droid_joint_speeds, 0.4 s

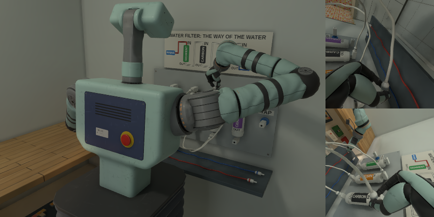R joints 90 73 -52 124 104 -77 25, 452 -120 1210, 45 -13 -88, 38 92 5, 3, tips 14 28 104, 13 50 105, 6 38 53. L joints 26 49 -30 120 64 -76 -11, 465 196 912, 46 25 -85, -31 94 11, 3, tips 14 -28 104, 13 -50 105, 6 -38 53. Torso joints 289. Camera -618 -493 1433, 82 49 -28, 52 -86 1

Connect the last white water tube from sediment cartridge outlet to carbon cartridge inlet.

[-0.30, -0.39, 0.10, -0.57, 0.23, 0.30, -1.22, 1.00, 0.000, 0.000, 0.000, 0.000, 0.000, 0.000, 0.000, 0.000, 0.000, 0.44, -0.02, -0.16, -0.48, 0.68, 0.05, -0.78, 1.00, -0.001, 0.004, 0.003, 0.000, -0.004, 0.003, 0.000, 0.000, 0.000, 0.000]
